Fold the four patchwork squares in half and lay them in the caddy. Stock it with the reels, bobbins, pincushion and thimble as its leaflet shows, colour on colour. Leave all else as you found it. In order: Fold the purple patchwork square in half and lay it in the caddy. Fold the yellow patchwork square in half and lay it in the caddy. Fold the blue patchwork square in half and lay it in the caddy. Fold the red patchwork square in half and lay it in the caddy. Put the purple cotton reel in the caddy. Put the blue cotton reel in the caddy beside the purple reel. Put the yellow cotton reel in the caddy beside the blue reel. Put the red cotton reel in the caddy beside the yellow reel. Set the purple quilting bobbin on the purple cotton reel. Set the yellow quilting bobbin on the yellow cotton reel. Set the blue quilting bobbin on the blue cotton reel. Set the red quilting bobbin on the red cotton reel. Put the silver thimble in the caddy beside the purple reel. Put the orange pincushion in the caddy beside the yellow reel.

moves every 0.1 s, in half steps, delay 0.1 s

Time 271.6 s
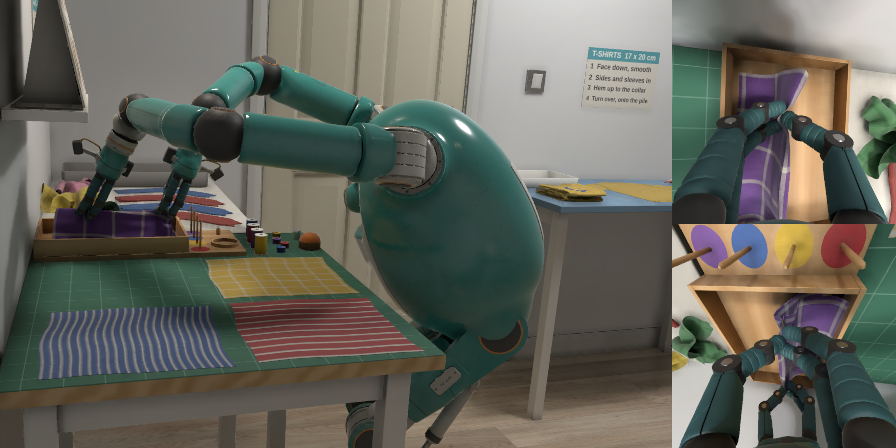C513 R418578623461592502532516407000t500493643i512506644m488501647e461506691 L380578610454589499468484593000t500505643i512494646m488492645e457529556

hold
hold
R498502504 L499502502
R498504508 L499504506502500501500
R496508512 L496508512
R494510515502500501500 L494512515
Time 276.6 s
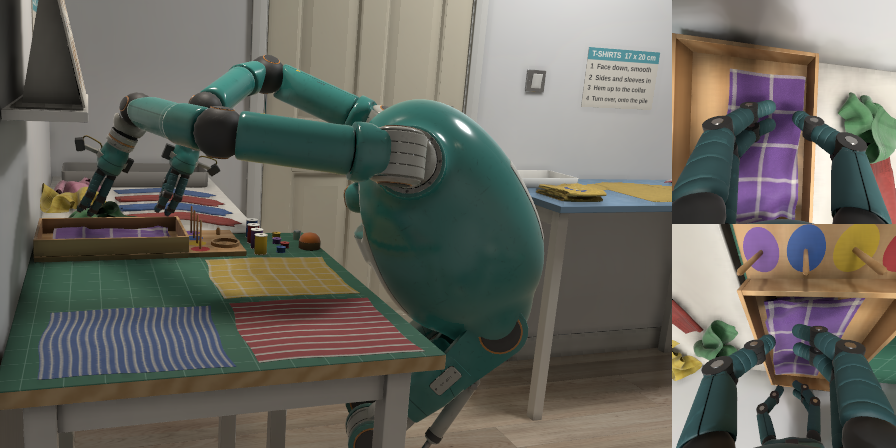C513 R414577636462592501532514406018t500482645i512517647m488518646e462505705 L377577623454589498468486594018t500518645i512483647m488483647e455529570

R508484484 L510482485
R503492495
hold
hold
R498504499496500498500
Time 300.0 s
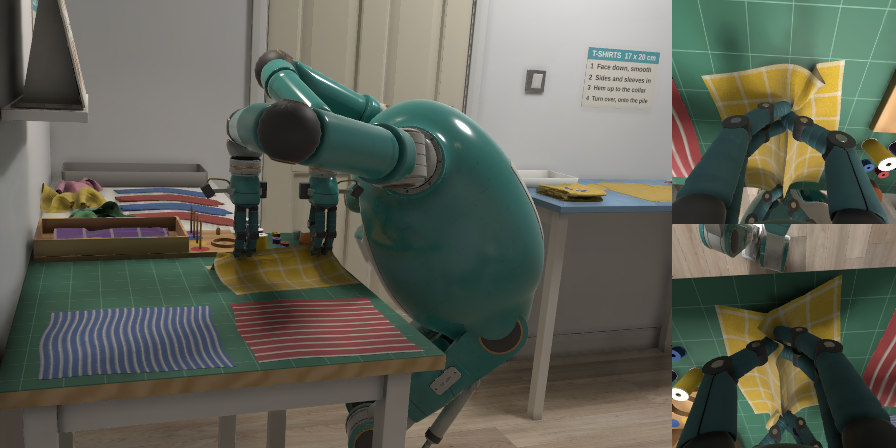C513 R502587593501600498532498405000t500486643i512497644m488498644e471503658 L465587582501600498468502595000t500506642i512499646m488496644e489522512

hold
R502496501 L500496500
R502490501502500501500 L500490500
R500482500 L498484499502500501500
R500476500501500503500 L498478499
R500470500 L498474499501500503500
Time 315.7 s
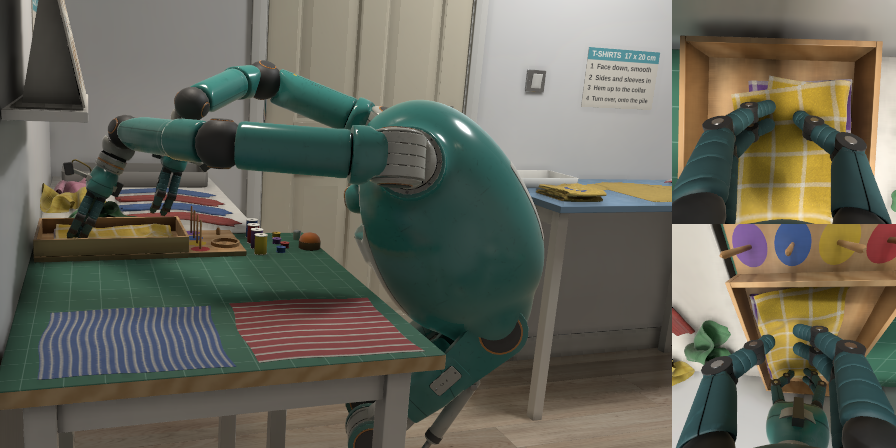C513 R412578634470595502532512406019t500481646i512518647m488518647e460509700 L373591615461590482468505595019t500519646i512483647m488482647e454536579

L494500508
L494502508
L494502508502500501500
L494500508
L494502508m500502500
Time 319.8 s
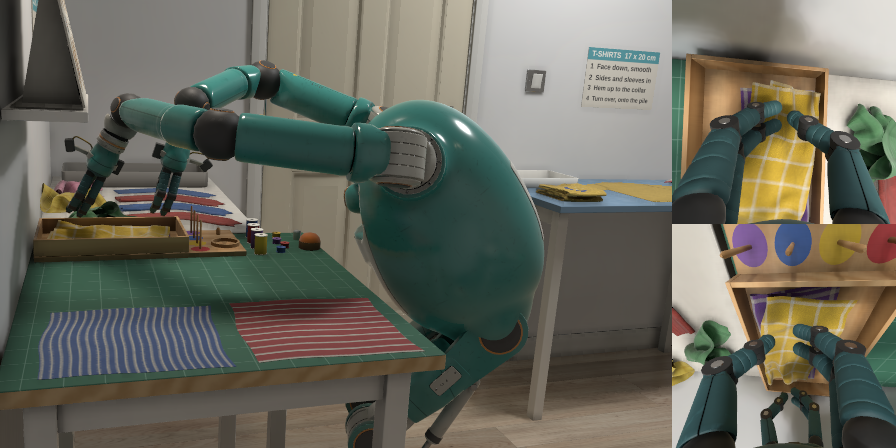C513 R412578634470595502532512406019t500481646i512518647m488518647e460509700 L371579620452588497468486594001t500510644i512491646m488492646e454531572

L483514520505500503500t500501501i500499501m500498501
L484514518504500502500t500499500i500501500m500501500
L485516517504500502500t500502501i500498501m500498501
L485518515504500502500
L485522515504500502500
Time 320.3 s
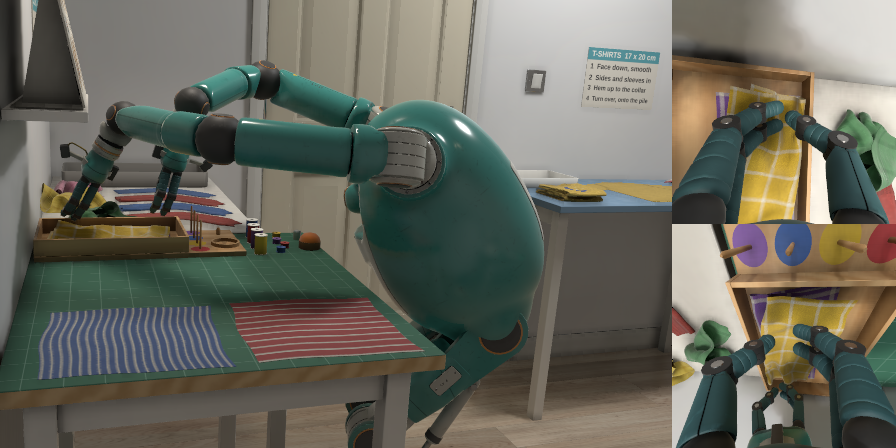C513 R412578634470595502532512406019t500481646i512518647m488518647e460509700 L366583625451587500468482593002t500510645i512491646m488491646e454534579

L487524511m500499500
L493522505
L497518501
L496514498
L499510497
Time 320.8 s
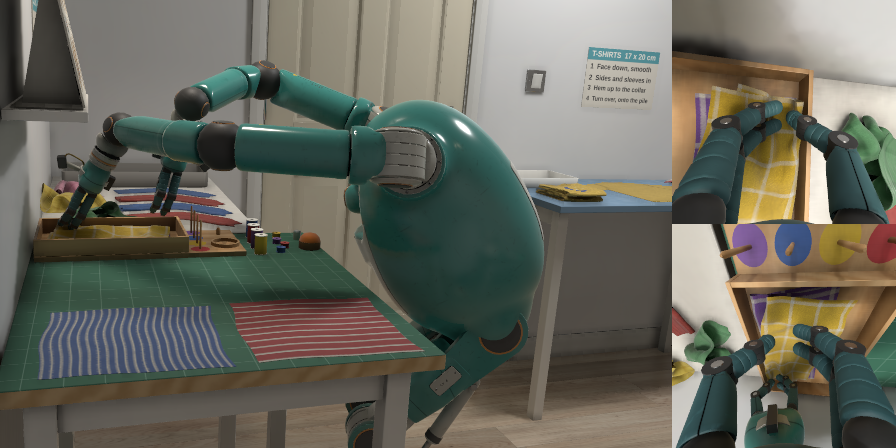C513 R412578634470595502532512406019t500481646i512518647m488518647e460509700 L364589627450587501468481593003t500511645i512490647m488490646e454537582

L501506494498500499500
L504502488496500498500
L507500483496500500500
L506500480494500499500
L507502479493500496500
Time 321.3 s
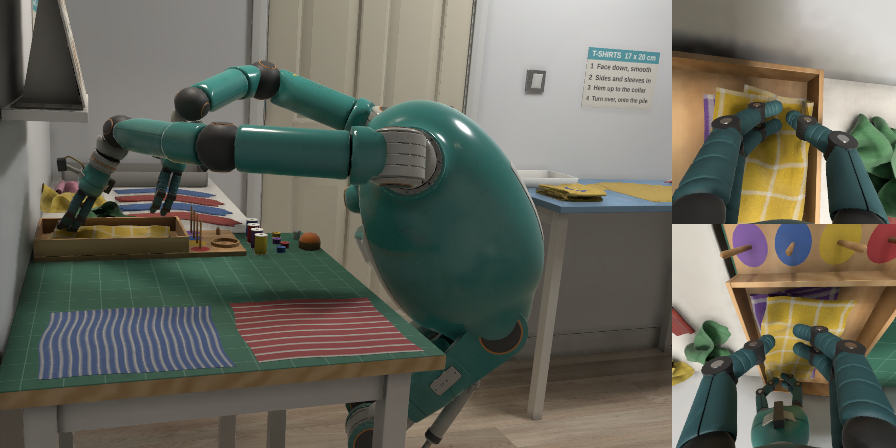C513 R412578634470595502532512406019t500481646i512518647m488518647e460509700 L366590623451587498468485594003t500511645i512490647m488490646e454537579

L507502479493500496500
L507502479492500498500
L508502477492500498500
L508500477494500499500
L508500477495500497500
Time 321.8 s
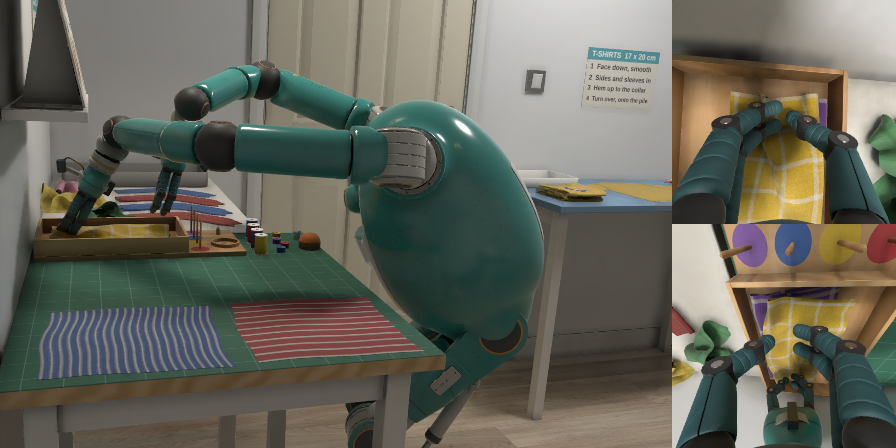C513 R412578634470595502532512406019t500481646i512518647m488518647e460509700 L368590617453588492468492594003t500511645i512490647m488490646e454536575

L509500478495500497500
L508500477
L507500479
L507496479
L507490479
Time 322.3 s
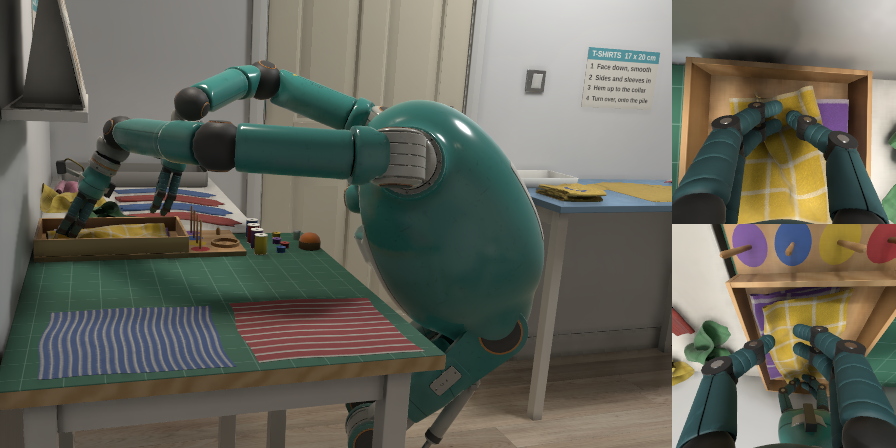C513 R412578634470595502532512406019t500481646i512518647m488518647e460509700 L370590611454588490468494595003t500511645i512490647m488490646e454536569

L509484478
L516476479
L523464478
L529456479499500497500
L527462483500500496500
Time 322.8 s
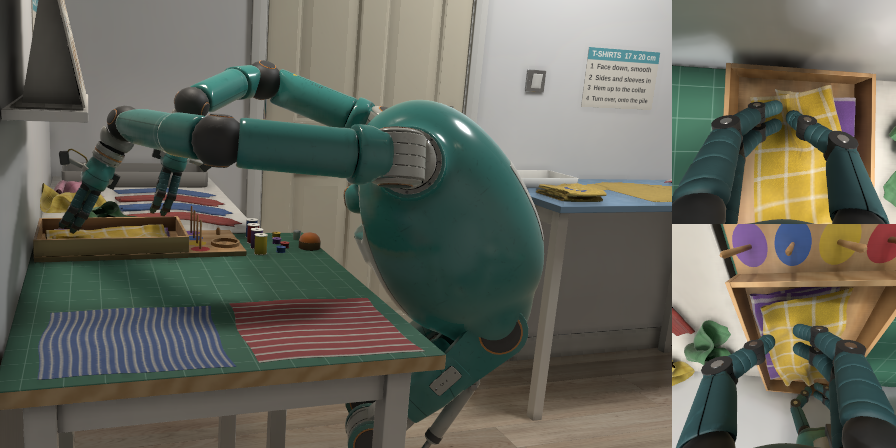C513 R412578634470595502532512406019t500481646i512518647m488518647e460509700 L375582605454588490468495595003t500511645i512490647m488490646e456531559

L514480491
hold
hold
hold
L501502503
L499506506
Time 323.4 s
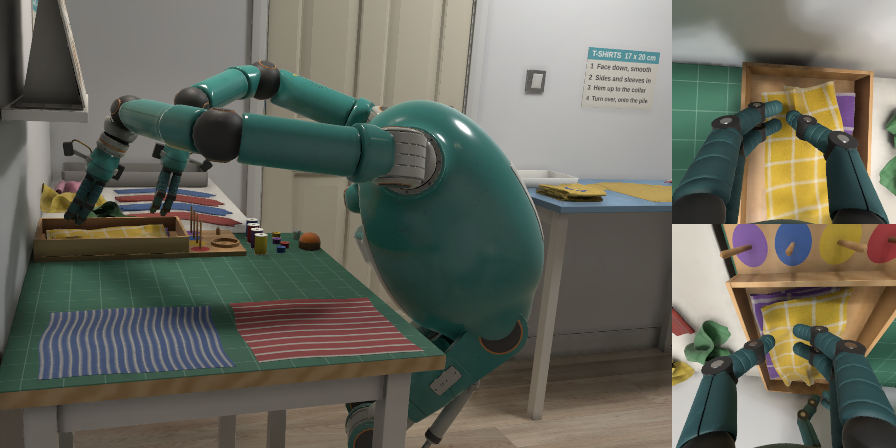C513 R412578634470595502532512406019t500481646i512518647m488518647e460509700 L377579604455589490468495595003t500511645i512490647m488490646e457530558

L499512511503500499500
L498516512
L499518515503500499500
L499520515
L500522513501500498500
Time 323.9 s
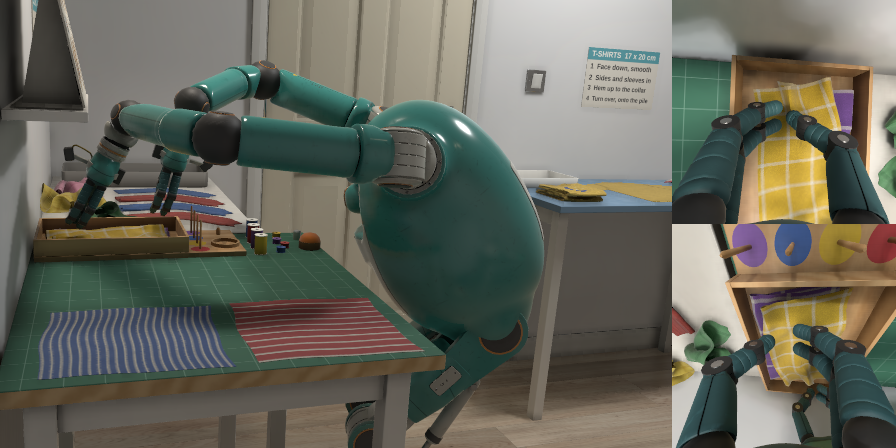C513 R412578634470595502532512406019t500481646i512518647m488518647e460509700 L377583607456589492468493594003t500511645i512490647m488490646e456532560

L501524512
L502524510
L501520507
L500514504
L499510502
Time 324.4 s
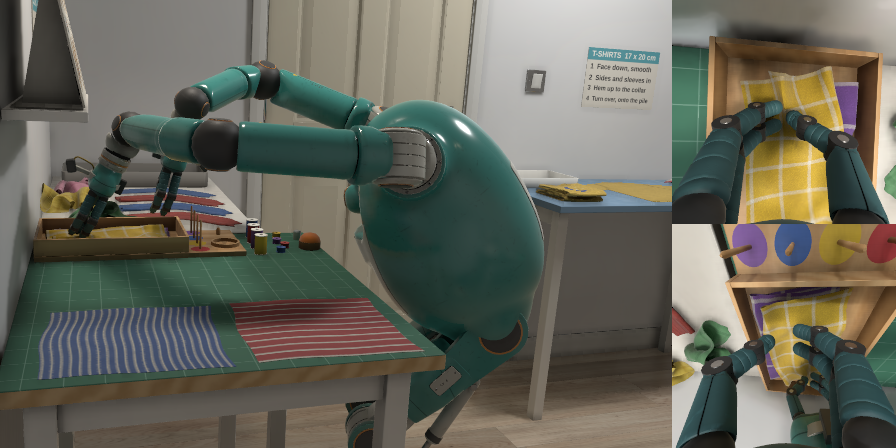C513 R412578634470595502532512406019t500481646i512518647m488518647e460509700 L377589609457590492468493594003t500511645i512490647m488490646e455534562

L500510500
L500510500
L500508500
L499504502
L497502505
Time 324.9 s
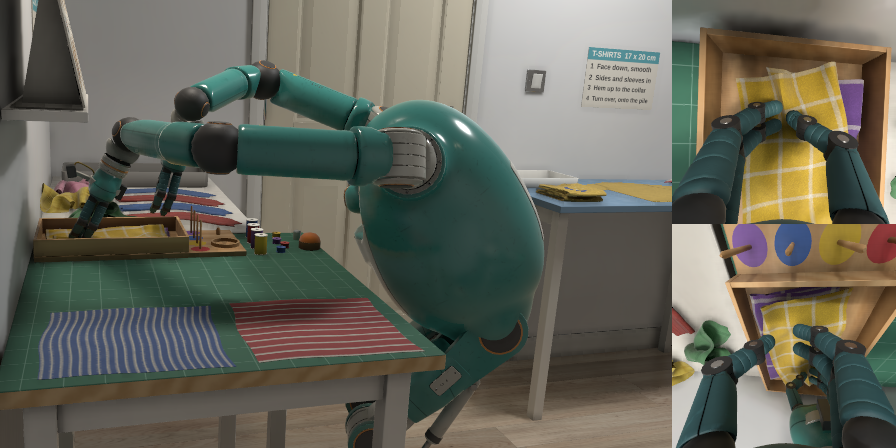C513 R412578634470595502532512406019t500481646i512518647m488518647e460509700 L377591610456590492468493594003t500511645i512490647m488491646e455536562

L496502507
L495502509
L495502509
L495502509
L494502508
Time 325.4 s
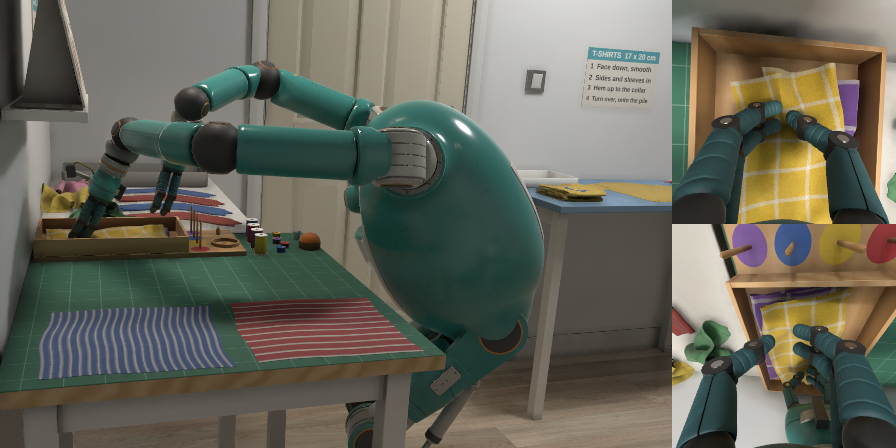C513 R412578634470595502532512406019t500481646i512518647m488518647e460509700 L376591612457590492468493594004t500511645i512490647m488490646e455536565

L493502510
L494502511
L494502508
L494502508
L494502508m500500501
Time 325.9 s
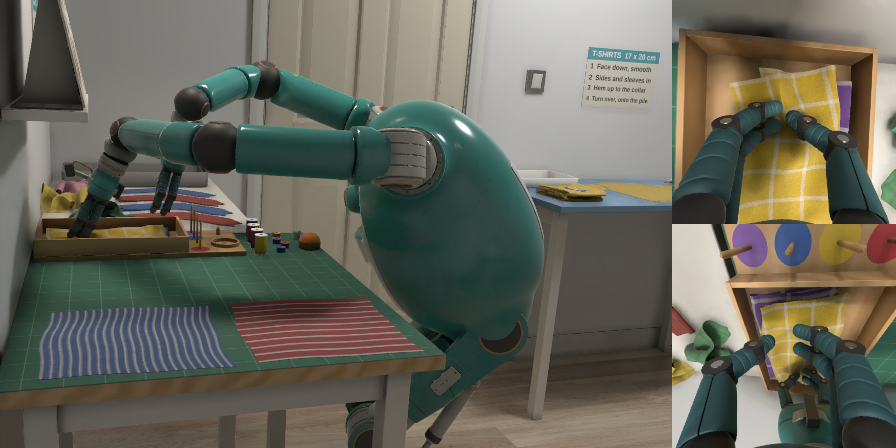C513 R412578634470595502532512406019t500481646i512518647m488518647e460509700 L374591614457590492468493594004t500511645i512490647m488490646e454536568

L495502509
hold
Lm500501500
Lm500502500
hold
L497502501m500502499
L497500501m500502499
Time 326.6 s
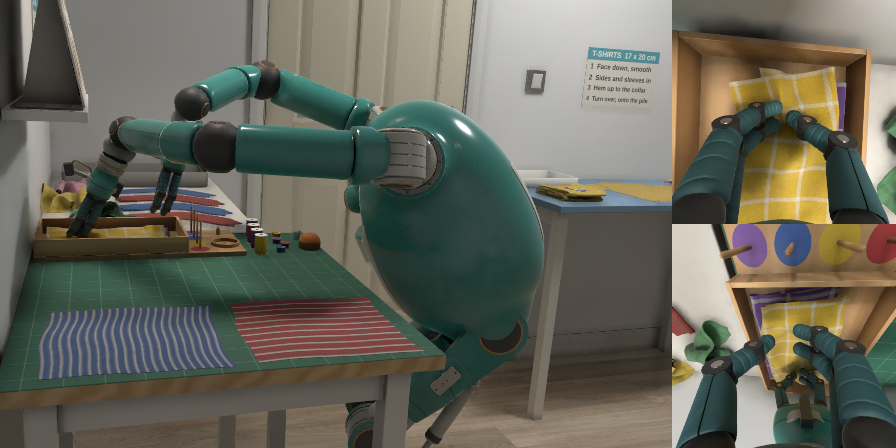C513 R412578634470595502532512406019t500481646i512518647m488518647e460509700 L373591615457590492468493594004t500511645i512490647m488489647e454536570

L499494502
L499486497
L498482490
L496482478m500499500
L495486466499500502500
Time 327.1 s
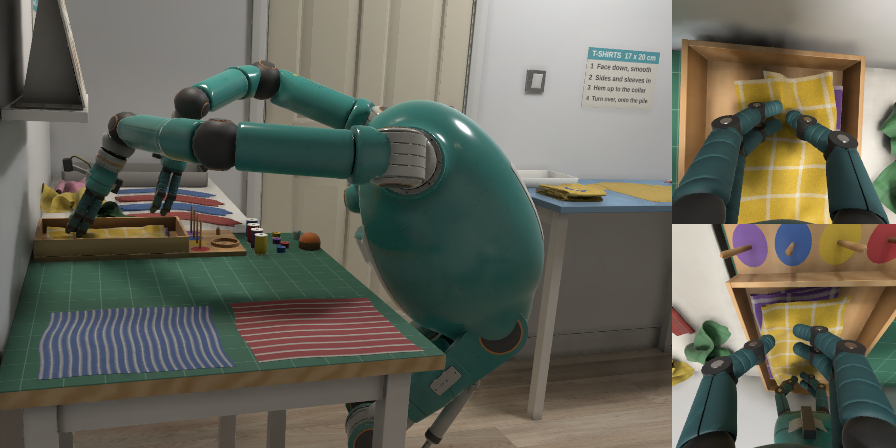C513 R412578634470595502532512406019t500481646i512518647m488518647e460509700 L373588613456590492468493595003t500511645i512490647m488491646e454535568

L495494461
L496502464501500503500
L496510473
L498516483
L498516490
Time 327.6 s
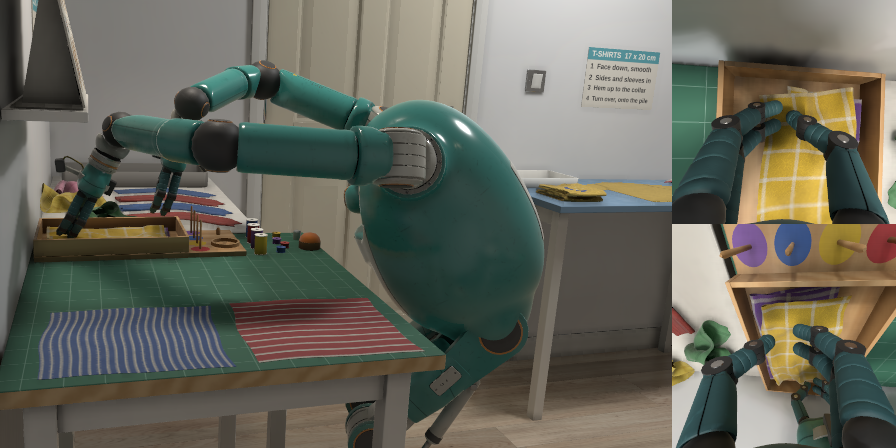C513 R412578634470595502532512406019t500481646i512518647m488518647e460509700 L372589605455589492468492595004t500511645i512490647m488490646e456535561

L500514496
L500510500
L499506502
L497504505
L495502506
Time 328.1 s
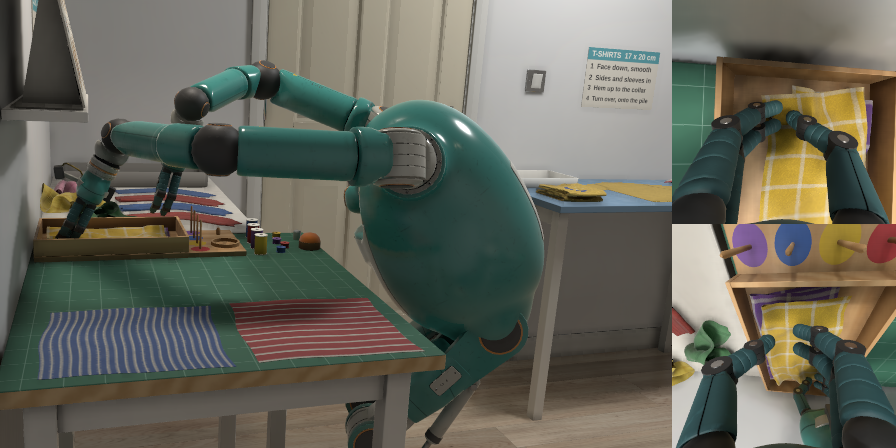C513 R412578634470595502532512406019t500481646i512518647m488518647e460509700 L372591605455589492468493594004t500511645i512490647m488490646e455536561

L495500506
L495498509
L495500509
L495500509
L494500508
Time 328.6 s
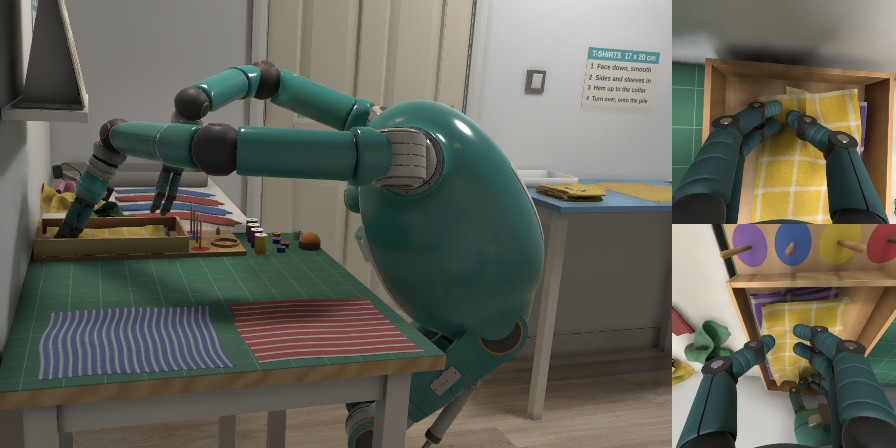C513 R412578634470595502532512406019t500481646i512518647m488518647e460509700 L370591607455589492468493595004t500511645i512490647m488489647e455537564

L494500508m500501500
hold
hold
hold
L500498500
L500494500
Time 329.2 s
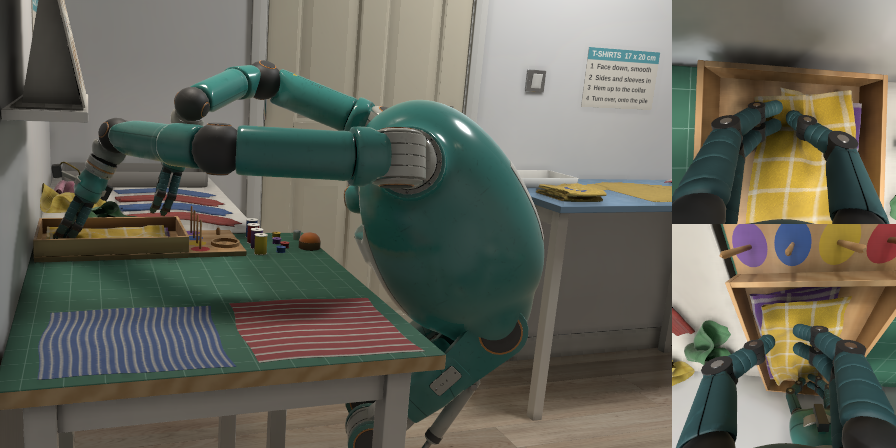C513 R412578634470595502532512406019t500481646i512518647m488518647e460509700 L370591608455589492468493595003t500511645i512490647m488490647e455537566

L501486498
L505480496
L511474492
L518466491
L527460487
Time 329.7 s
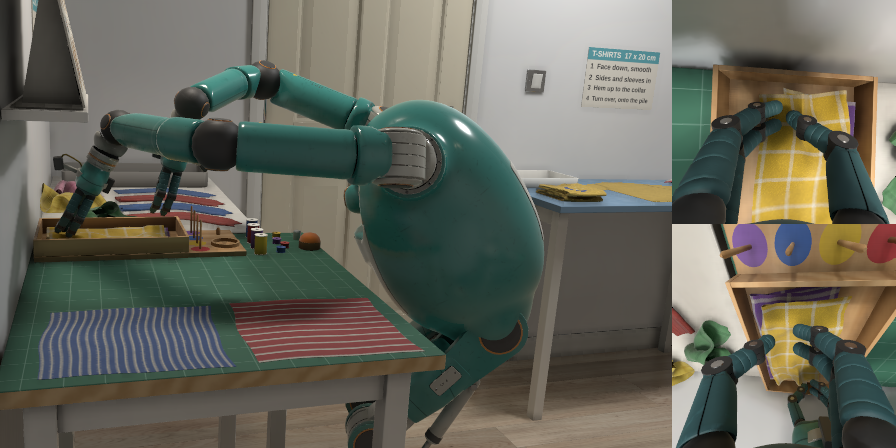C513 R412578634470595502532512406019t500481646i512518647m488518647e460509700 L371586606455589492468493595003t500511645i512490647m488490647e455534564

L533456484
L537458481
L536464483498500499500
L523478490
hold
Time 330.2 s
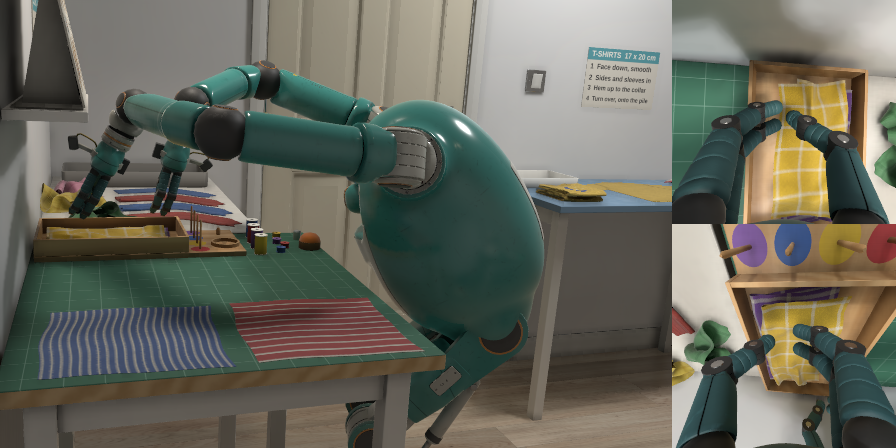C513 R412578634470595502532512406019t500481646i512518647m488518647e460509700 L380575602455589491468493595003t500511645i512490647m488490647e458528554

hold
hold
R502494492498500499500t500496500i500504500m500504500 L504498493t500505500i500495500m500496500
R507488483t500494500i500506500m500506500 L507494486t500513500i500487500m500487500
R512482472498502499500e502488479 L513490480t500513500i500487500m500487500
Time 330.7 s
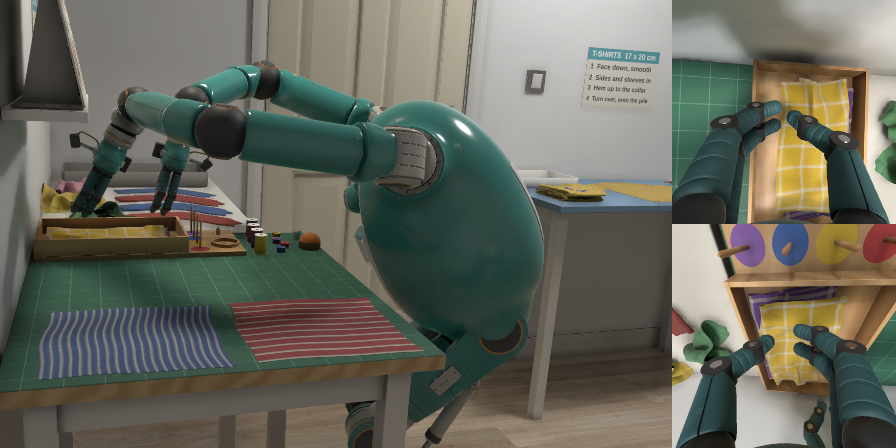C513 R412577632470596501532511406025t500478646i512521647m488520647e460509699 L381574601455589491468493595013t500516645i512486647m488486647e459527551

R519478465497502496500e503484472 L517486475498500499500
R523476456496500495500 L520484470496502498500
R526476450496502495500 L522484466497502496500
R527480449497502496500 L524486467
R528482447497502496500 L524488467499502497500
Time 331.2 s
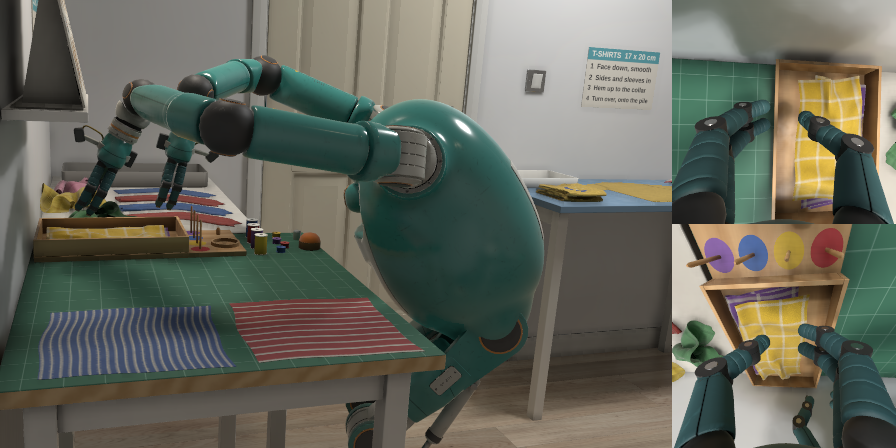C513 R419571620474596499531507405031t500476646i512524647m488523647e461506691 L387570593456589490469495595031t500525645i512477647m488477647e463524543

R528486447496502495500 L525492470497502496500
R528494447496502495500e504498457 L524494472497502496500
R530496448497502494500e507496456 L526496473498502495500
R532496447497502494500 L526496473499502493500
R535496446497502494500 L525496474499502493500
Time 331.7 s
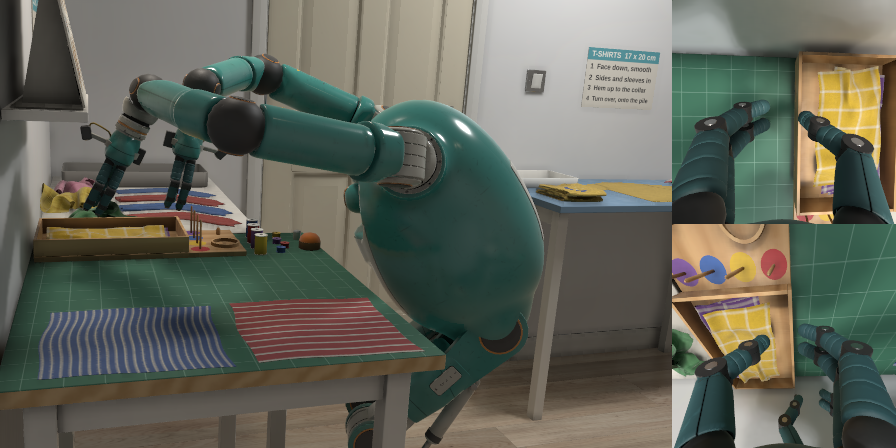C513 R428568605479598496529502404031t500476646i512524647m488523647e462506679 L394568585460591490471498596031t500525645i512476647m488477647e467523535

R533498450498504495500 L526498475497504492500
R534498448498504495500 L527498478498504490500
R534498448497502494500 L527498478498502490500
R531500453499502493500 L525500482500502491500
R528500460498504495500e513500462 L521500486500504491500
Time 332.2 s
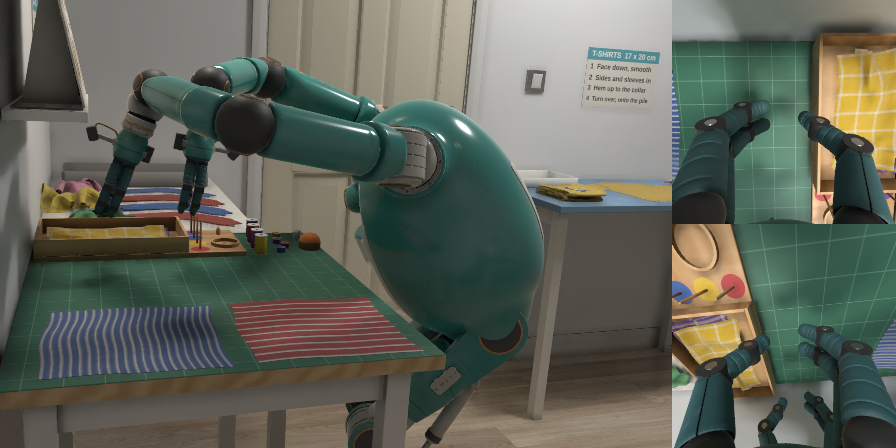C513 R437568592485599495526499404031t500476646i512524647m488523647e465507667 L402568579467594490473501596031t500525645i512476647m488477647e471522530

R521500468497502496500 L514500490
R514498478499500497500 L511498492500502496500
R508500489499500497500 L506500497
hold
hold
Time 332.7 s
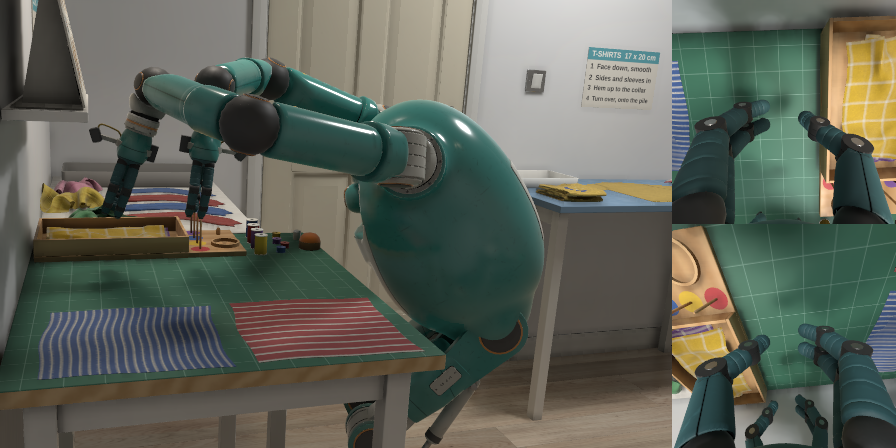C513 R441568586487599494525498403031t500476646i512524647m488523647e467508662 L405568577470595491475502597031t500525645i512476647m488477647e472522528

hold
B500501500
B499504501
B497508501
B496513502
B495517503
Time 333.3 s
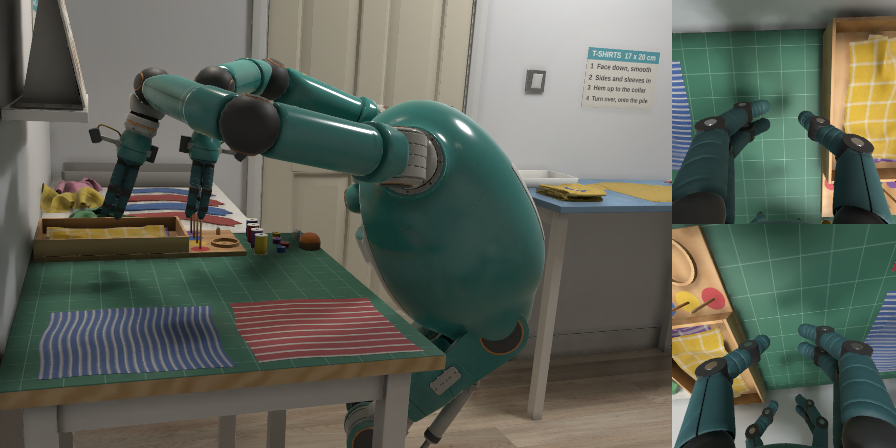C513 R442568584487599494525497403031t500476646i512524647m488523647e468508659 L405568575471595490475502597031t500525645i512476647m488477647e474522525

B494521503
B492524503
B491527504
B491530505
B490533505
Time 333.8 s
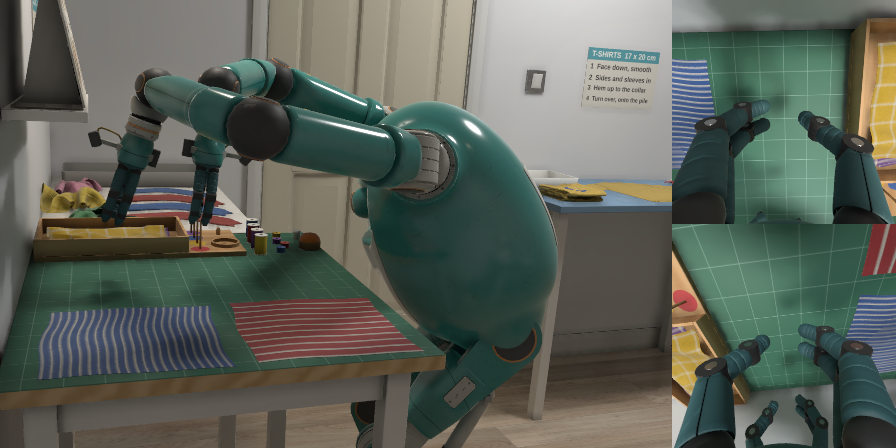C513 R446568569487599494527497404031t500476646i512524647m488523647e472508644 L410568559471595490474502596031t500525645i512476647m488477647e480522509

B489535505
B489536506
B489536506
B489536506
B489537506
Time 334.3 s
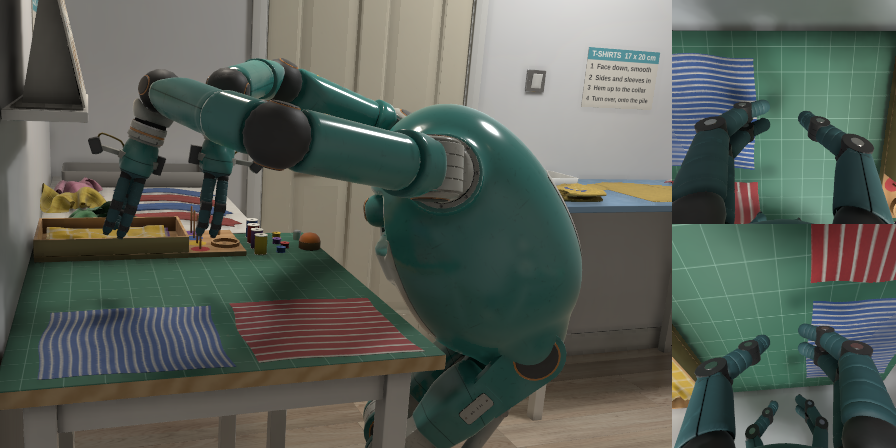C513 R454568547487599494529498404031t500476646i512524647m488523647e478508622 L418568536471595490472502596031t500525645i512476647m488477647e489522488

B489537505
B489535505
B489533505
B490531505
B491528505
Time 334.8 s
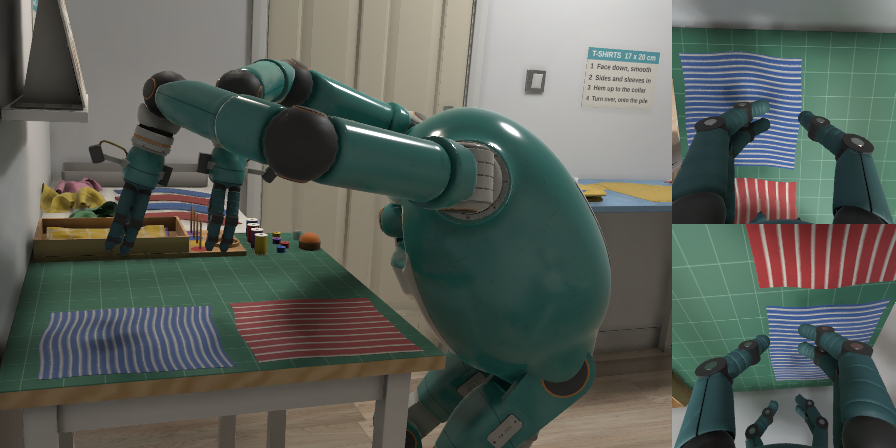C513 R462568525487599493531498405031t500476646i512524647m488523647e484508601 L426568514471595489470502595031t500525645i512476647m488477647e497522467

B493525504
B494522503
B494519503
B495515502
B497510501
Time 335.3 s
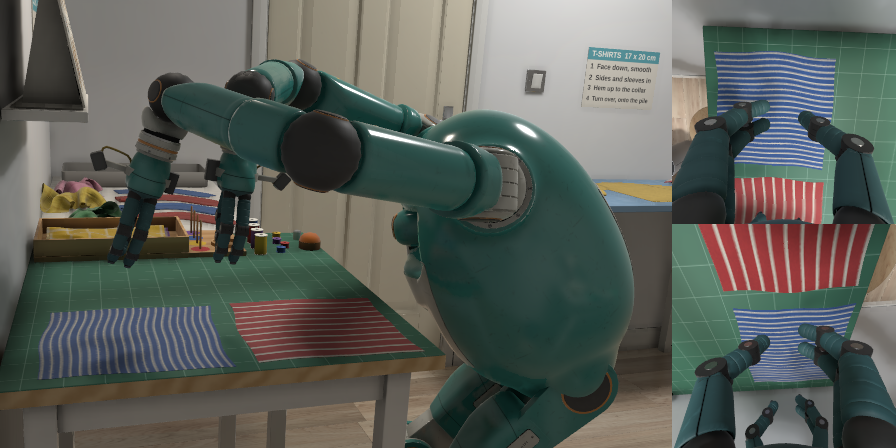C513 R467568511488599493532498405031t500476646i512524647m488523647e488508588 L431568499471595489468502595031t500525645i512476647m488477647e503522455

B498506501
hold
hold
hold
hold
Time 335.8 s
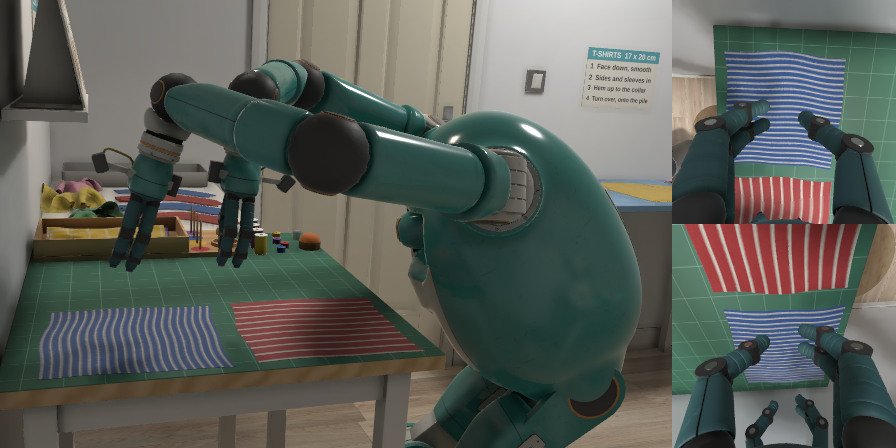C513 R468568509488599493532498405031t500476646i512524647m488523647e488508587 L432568497471595489468502595031t500525645i512476647m488477647e504522453

hold
R496506498 L496506498501500498500
R491512495501500498500 L490512497501500494500
R488520494502500496500 L482522495502500492500
R483528493503502495500 L478528495503500490500
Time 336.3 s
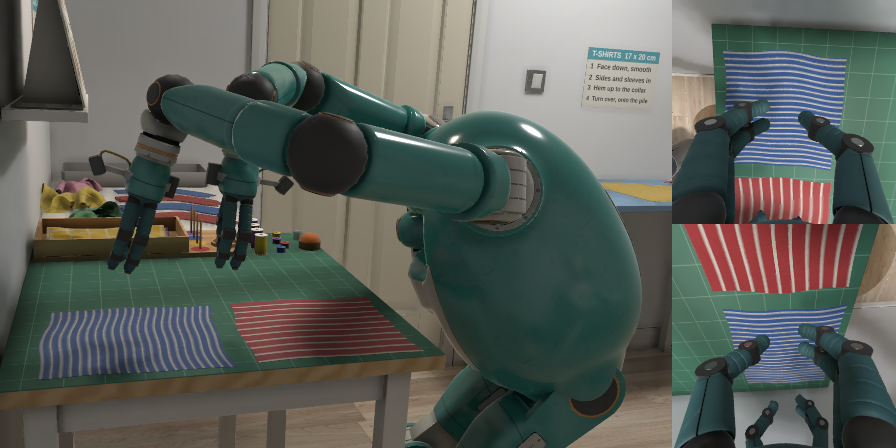C513 R467570508489599494532498405031t500476646i512524647m488523647e488510585 L431570497474596489468502595031t500525645i512476647m488477647e502523455

R480534492501502494500 L474534493505502487500
R480540492501502494500 L472538492505502487500
R480542492502502496500 L474542493503502486500
R482542491502502496500 L479542493503500486500
R484542492500502496500 L480542494504500488500
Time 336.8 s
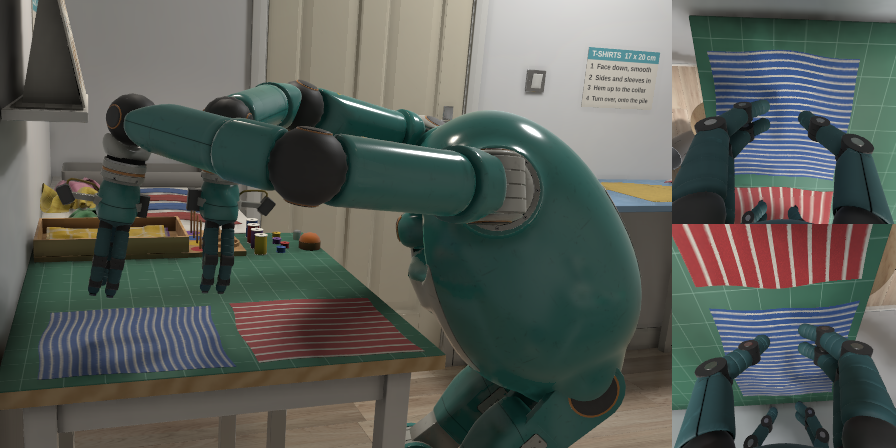C513 R461580506494600496531498405031t500476646i512524647m488523647e489520579 L424580495487599493470502595031t500525645i512476647m488477647e496529461

R485544494502502496500 L482544495504502488500
R487542495 L484542496504502488500
R491536495501500498500 L486534497502502492500
R495526497 L491526500501502494500
R496518500499502497500 L496518500
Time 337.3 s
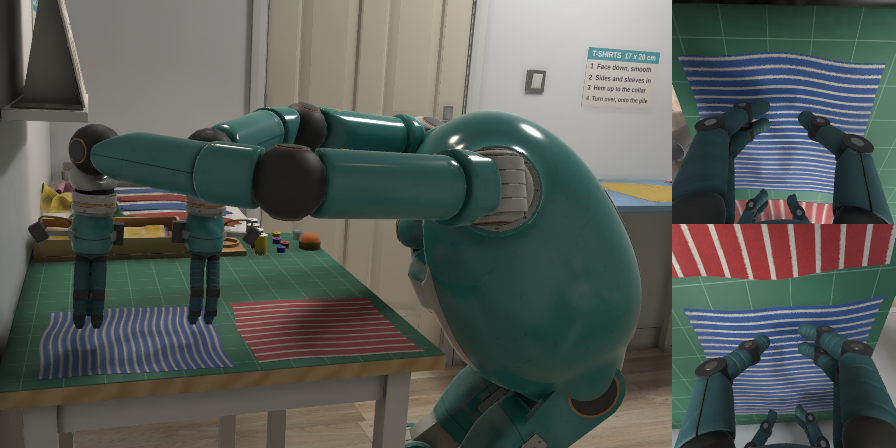C513 R458591505497600497529498404031t500476646i512524647m488523647e491528575 L420591494497600497471502596031t500525645i512476647m488477647e491534468

L498510499501500498500
R501502498500500500500
hold
hold
hold
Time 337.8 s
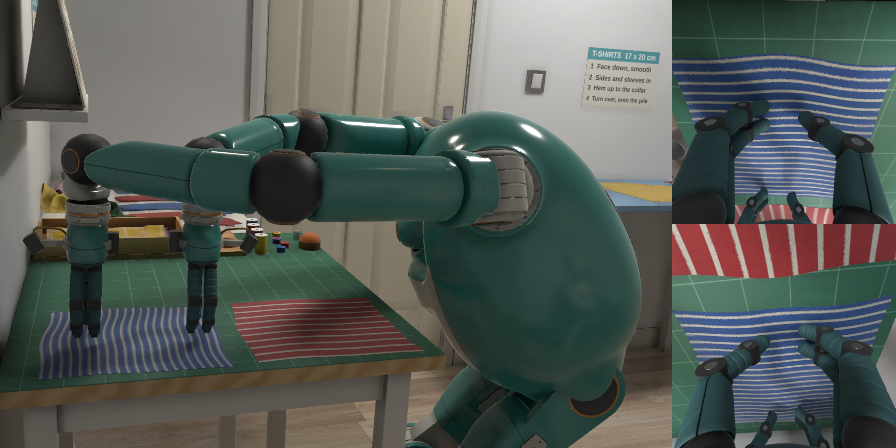C513 R458593505498600497529498404031t500476646i512524647m488523647e491529574 L420593494498600497471502596031t500525645i512476647m488477647e491535469

hold
R499506502 L498506499
R499512502 L499510497
R499514502 L501514498
R500512500 L501512498
R500508500 L500508500
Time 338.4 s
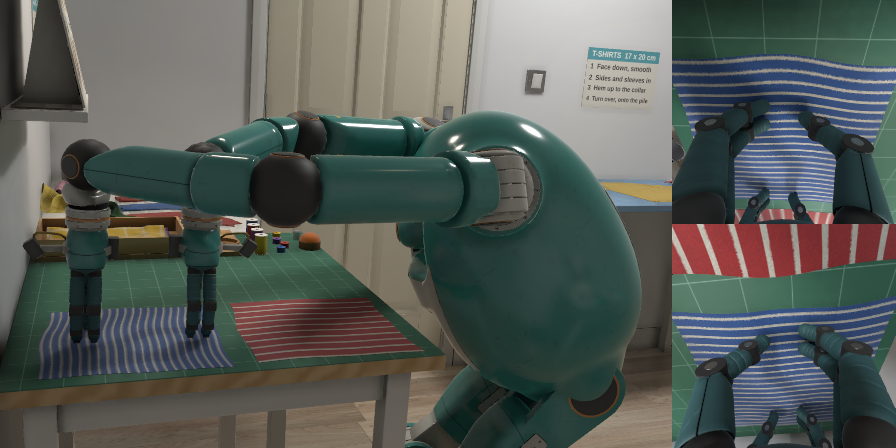C513 R458595505498600497529498404031t500476646i512524647m488523647e491530574 L420595493498600497471502596031t500525645i512476647m488477647e491536469

R500506500 L500506500
R500506500e501496498
L500504500
hold
hold
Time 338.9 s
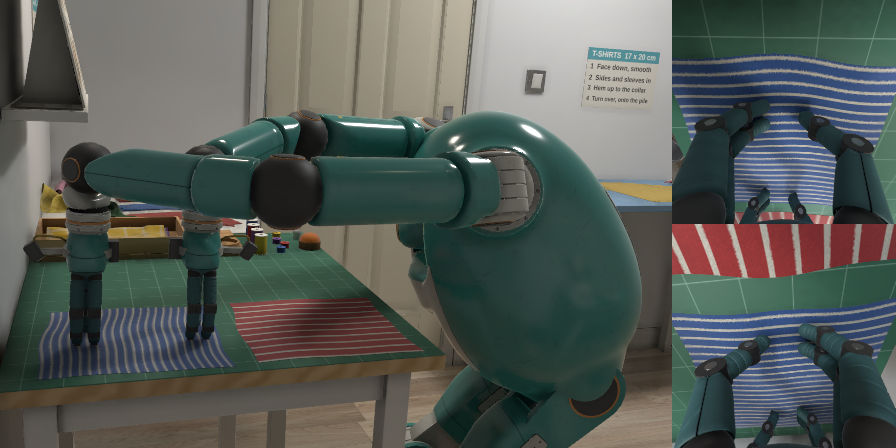C513 R458596505497600497529498404031t500476645i512524647m488523647e491530574 L420596493498600497471502596031t500525645i512476647m488477646e491536468

Rt500504501i500494500m500494500 Lt500496500i500505500m500505500
L500506500
R500508500t500505500m500494500 Lt500495500i500505500
Rt500506500i500494500m500494500 Lt500495500i500505500m500506500
Rt500506500i500494500m500494500 Lt500495500i500505500
Rt500507499i500493499m500494499 Lt500495500i500505500m500501500
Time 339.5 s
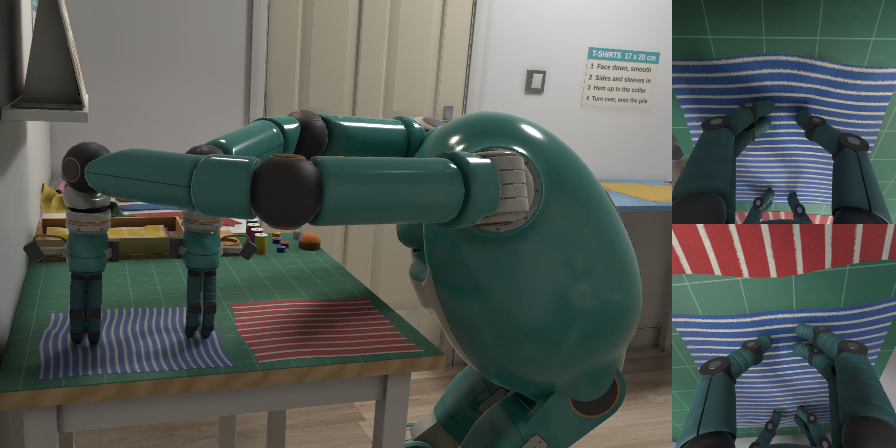C513 R458595505497600497529498404021t500479647i512520648m488515647e491530574 L420596493498600497471502596021t500520646i512484647m488479647e491536468

Rt500508499i500498499m500494500 Lt500495500i500505500
Rt500507499m500494500 Lt500495500i500505500
R500508500t500506499m500495500 Lt500494500i500505500
Rt500507499m500494499 Lt500494500i500505500
Rm500494499 Lt500498499i500505500
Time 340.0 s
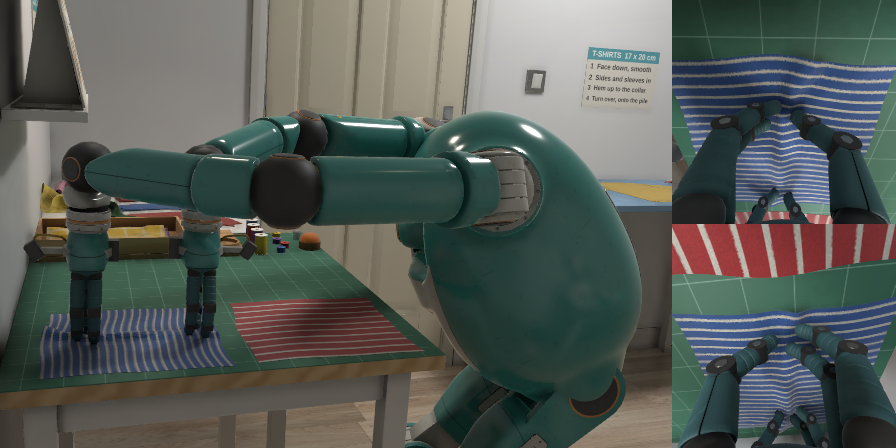C513 R458596505497600497529498404010t500486646i512520647m488507647e491530574 L420596494498600497471502596014t500515646i512491647m488478647e491536469

Rt500506500m500495500 Li500505500
Rt500506499m500495500 Li500506500
Rt500507499 Li500506500
Rt500508499 Lt500496498i500503498m500504499
Lt500486494i500509495m500511497
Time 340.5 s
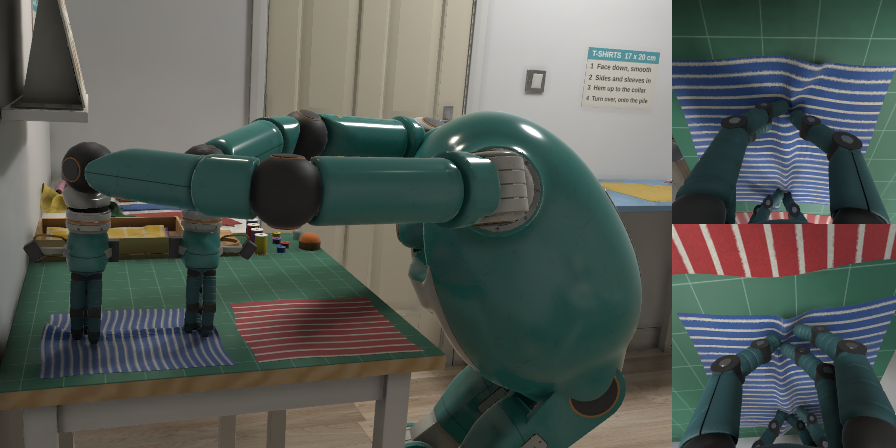C513 R457595506497600498529498404004t500488647i512519647m488502647e491530574 L420596494498600497471502596009t500514645i512498647m488479647e491536469

Rt500508499 Lt500478489i500515491m500518493
Rt500509499 Lt500479489i500515491m500519493
Rt500509498 Lt500485492i500513492
Rt500513494i500492498m500492497 Li500514493
Rt500522488i500484495m500485493 Lt500487493i500514493
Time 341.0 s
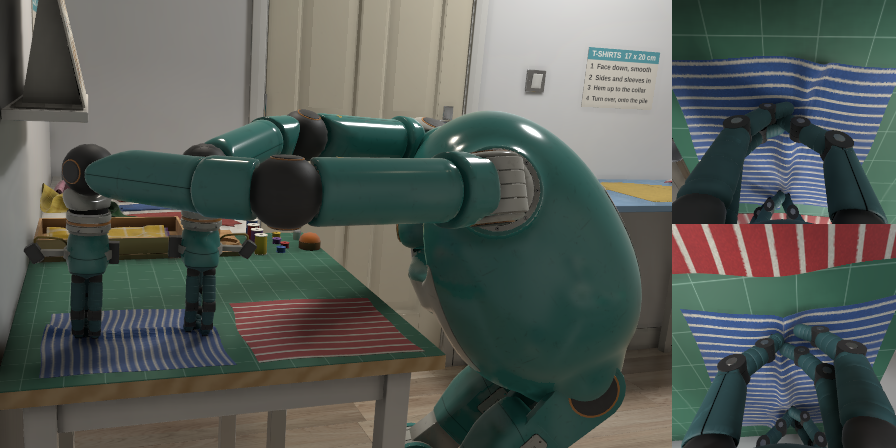C513 R457595506497600498529499404000t500493647i512517647m488501647e491530574 L420597494498600497471502596000t500501640i512502644m488494642e491537468

Rt500527483i500479492m500480489 Lt500507506i500498503m500494505
Lt500505505m500496505
Lt500503504m500498504
Rt500518488i500491496 Lt500499502m500502502
Lt500498501m500503501
